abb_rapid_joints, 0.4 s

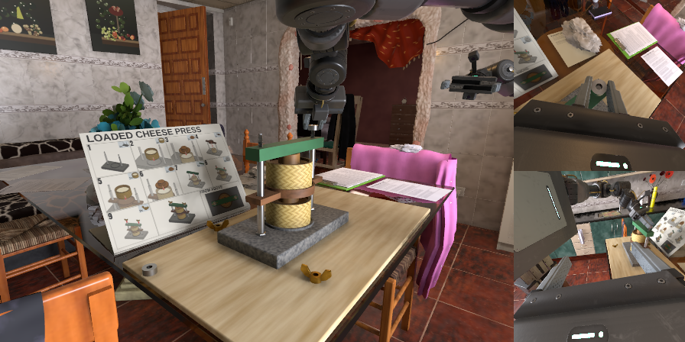R joints 42 43 -28 125 -58 39 -119, 360 -97 371, -35 93 -10, 93 36 10, 110. L joints 72 84 -77 133 -37 -17 -82, 489 352 278, 67 -39 -63, -50 -86 0, 27. Torso joints 777. Base. Camera -129 855 337, 86 -46 -23, -48 -88 -1
T_ROB_R: MoveAbsJ [42.0,42.9,-28.3,124.9,-57.8,38.6,-119.3], vmax, fine, tool0;
T_ROB_R: g_MoveTo 110.0;
T_ROB_L: MoveAbsJ [72.2,84.4,-76.6,133.1,-37.5,-16.8,-81.9], vmax, fine, tool0;
T_ROB_L: g_MoveTo 26.5;
Set_torso [776.9];
Set_base [0.0,0.0,0.0];

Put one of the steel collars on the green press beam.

T_ROB_L: MoveAbsJ [69.7,84.4,-77.8,132.4,-34.1,-17.9,-84.6], vmax, fine, tool0;
T_ROB_L: g_MoveTo 0.0;
